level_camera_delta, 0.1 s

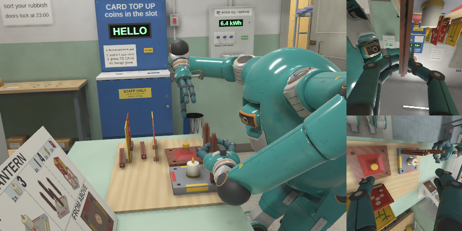R 39 252 993, 8 82 -56, 12 -57 -82, 126, tips 0 -74 146, 12 73 146, -12 73 146. L 105 315 778, -5 0 100, -100 0 -5, 11, tips 0 13 144, 12 -15 146, -12 -15 146. Base. Camera 464, -1 27 96, 100 3 0

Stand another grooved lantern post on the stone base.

R500500500i500499500m500500500 L500501500500500500498t500501500
